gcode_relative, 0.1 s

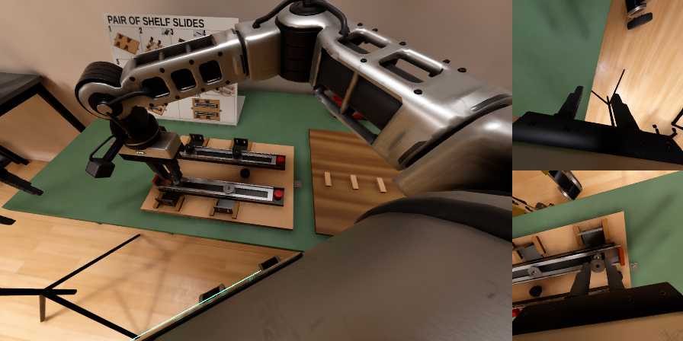R 404 60 52, 0 0 -100, 54 84 0, 27. L 433 339 77, 0 0 -100, -84 54 0, 52. Base. Head -25 54. Camera 106 -30 393, 53 -24 -81, -42 -91 0

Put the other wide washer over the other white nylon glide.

T1 G91 G1 X0.2 Y-0.1 Z-3.0 A0.0 B0.0 C0.0 S21.8
